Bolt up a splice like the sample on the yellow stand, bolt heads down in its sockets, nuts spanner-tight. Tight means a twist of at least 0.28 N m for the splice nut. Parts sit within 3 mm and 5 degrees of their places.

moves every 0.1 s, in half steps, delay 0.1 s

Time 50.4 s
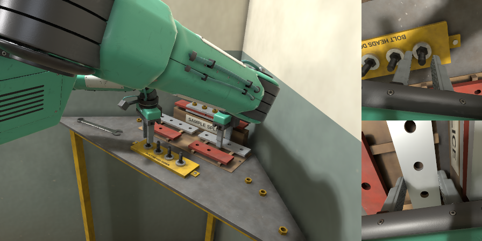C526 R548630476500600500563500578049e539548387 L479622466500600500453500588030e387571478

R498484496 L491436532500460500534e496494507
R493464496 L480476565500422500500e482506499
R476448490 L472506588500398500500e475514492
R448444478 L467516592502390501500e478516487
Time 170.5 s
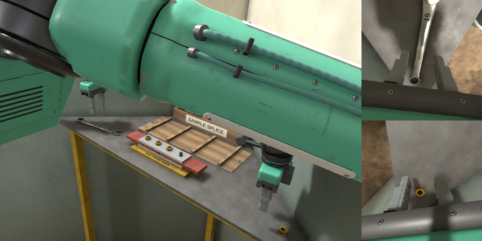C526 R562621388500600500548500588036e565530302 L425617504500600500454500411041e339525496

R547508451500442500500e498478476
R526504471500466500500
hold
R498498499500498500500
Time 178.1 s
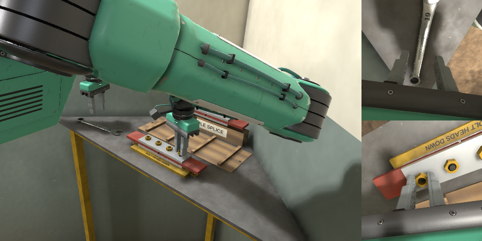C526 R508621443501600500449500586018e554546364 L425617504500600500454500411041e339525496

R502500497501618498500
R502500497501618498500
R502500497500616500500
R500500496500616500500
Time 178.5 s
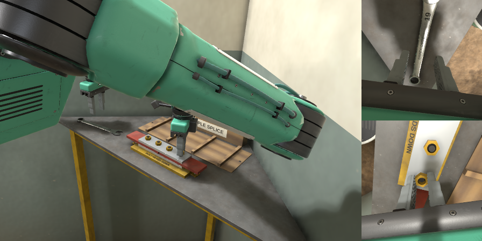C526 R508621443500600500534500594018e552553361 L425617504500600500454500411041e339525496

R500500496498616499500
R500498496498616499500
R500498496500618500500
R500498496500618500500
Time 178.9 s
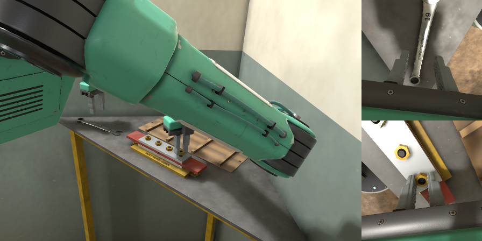C526 R509621443500600500593500536018e548561359 L425617504500600500454500411041e339525496

R500498496498616499500
R500498496498616499500
R500498496500616500500
R500498496500616500500
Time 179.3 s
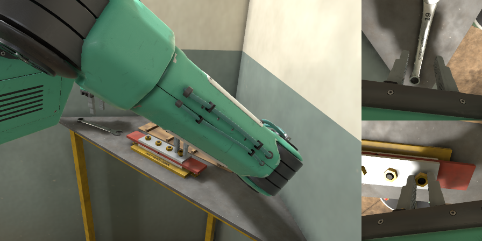C526 R509621443500600500587500451018e543568356 L425617504500600500454500411041e339525496

R499498497498616499500e457544493
R499498497498616499500e472528500
R499498497500616500500e490510501
R499498497500616500500e498500503
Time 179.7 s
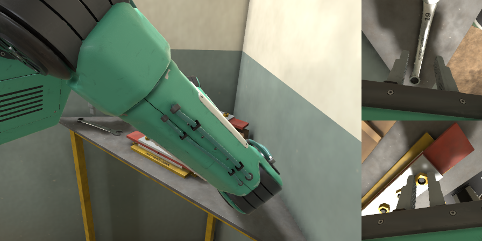C526 R509621443500600500520500402018e536576354 L425617504500600500454500411041e339525496

R499498497500616500500e498500503
R499498497500610500500
R499498497500570500500
hold
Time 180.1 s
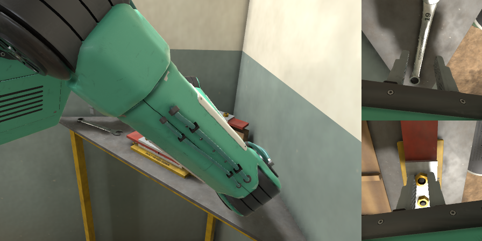C526 R509621443500600500440500420018e534578354 L425617504500600500454500411041e339525496

hold
hold
R501498498500500500511
hold
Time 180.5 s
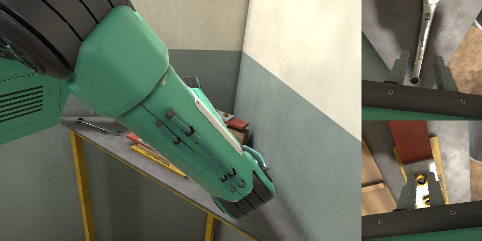C526 R509621443500600500431500427018e533579354 L425617504500600500454500411041e339525496

hold
hold
R500498496500474500500
R500498496500428500500
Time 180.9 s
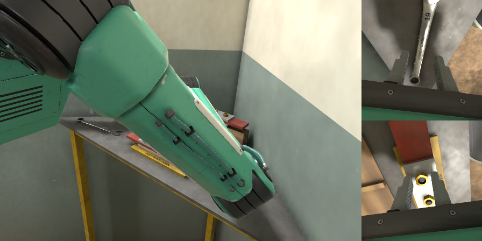C526 R509621443500600500431500428029e533579354 L425617504500600500454500411041e339525496

R501498498500394500500
R499500497500384500500
R499500497499382502500
R499498497499382502500
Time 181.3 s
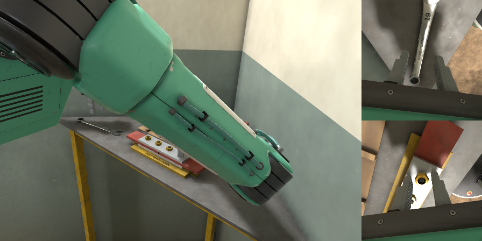C526 R509621443501600500492500400029e540572355 L425617504500600500454500411041e339525496

R501496498502384501500
R502498497502384501500
R500498496499382502500
R499498497499382502500
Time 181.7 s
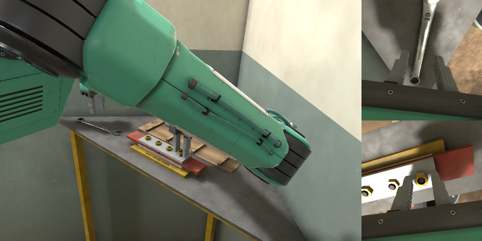C526 R509621443501600500578500438029e547563358 L425617504500600500454500411041e339525496

R499498497502384501500
R499500497502384501500
R499498497500382500500
R501498498500382500500
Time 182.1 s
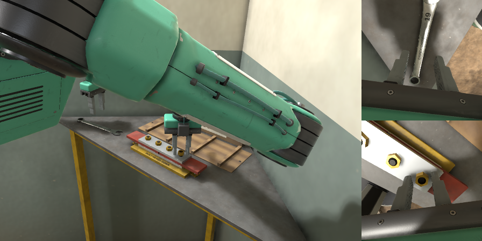C526 R509621443501600500598499520029e551555361 L425617504500600500454500411041e339525496

R501498498499384502500
R499498497499382502500
R499498497499382502500
R499498497502384501500
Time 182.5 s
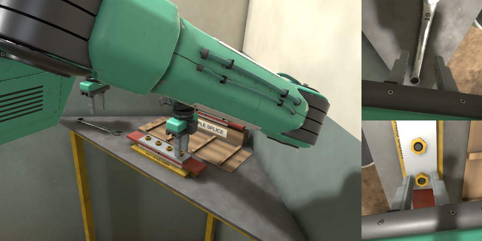C526 R509621443501600500547500588029e554548364 L425617504500600500454500411041e339525496

R501498498502382501500
R500498496500382500500
R499498497499382502500
R498498499499384502500
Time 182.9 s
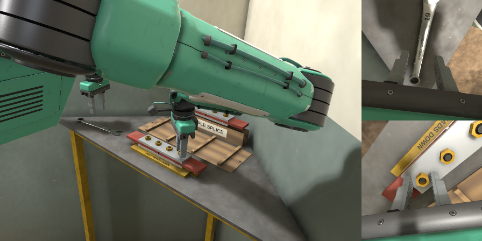C526 R509621443501600500463500593029e556541367 L425617504500600500454500411041e339525496

R501498498500384500500
R502498497500384500500
R500498496500408500486
R499498497500454500500
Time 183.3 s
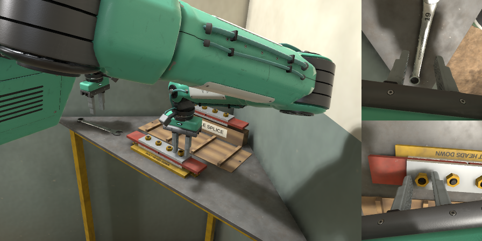C526 R509621443501600500409501542029e557535370 L425617504500600500454500411041e339525496

hold
hold
R501498498500526500500
R501498498500570500496
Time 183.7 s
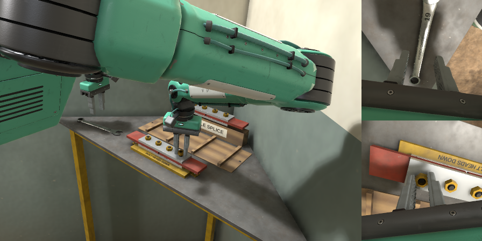C526 R509621443501600500403501525018e557534370 L425617504500600500454500411041e339525496

R501498498500602500500
R501498498501612498500
R501498498501614498500
R501498498503616499500
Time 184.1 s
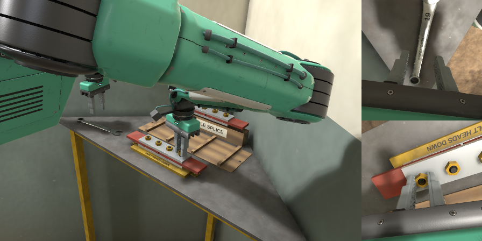C526 R508621443500600499445501584018e556539368 L425617504500600500454500411041e339525496

R502498497501614498500
R502498497500614500500
R502498497500614500500
R500498496501614498500
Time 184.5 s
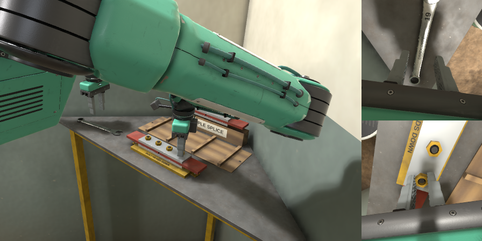C526 R508621443500600500516500599018e555545365 L425617504500600500454500411041e339525496

R500498496499614497500
R500498496498614499500
R500498496500614500500
R500498496501614498500
